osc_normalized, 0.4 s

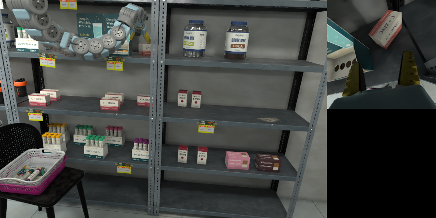R 776 227 1388, 38 62 -69, 76 -64 -15, 92. Base. Camera -9 -1254 1473, 53 79 -32, 84 -55 4

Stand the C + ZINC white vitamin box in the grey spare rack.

[0.268, 0.176, 0.015, 0.067, 0.013, -0.313, -1.00, 0.000, 0.000, 0.000]
